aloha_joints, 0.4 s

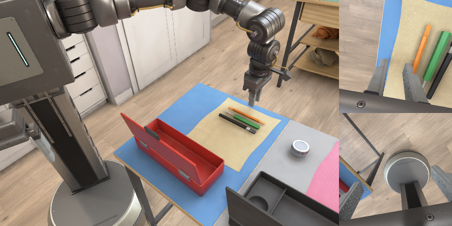R joints 139 -12 -130 99 -33 40 -155, 455 37 1077, 0 0 -100, 0 -100 0, 110. L joints 99 85 -120 69 -70 8 -82, 331 739 851, 0 0 -100, 37 -93 0, 26. Torso joints 730. Base. Camera 846 236 1444, -70 23 -67, 41 91 -11
[1.730, 1.477, -2.101, 1.211, -1.230, 0.143, -1.440, 0.23, 2.417, -0.206, -2.261, 1.729, -0.568, 0.693, -2.712, 1.00, 0.730, 0.000, 0.000, 0.000]

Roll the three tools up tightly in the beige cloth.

[1.664, 1.456, -2.122, 1.197, -1.148, 0.172, -1.419, 0.23, 2.417, -0.206, -2.261, 1.728, -0.568, 0.694, -2.712, 1.00, 0.730, 0.000, 0.000, 0.000]
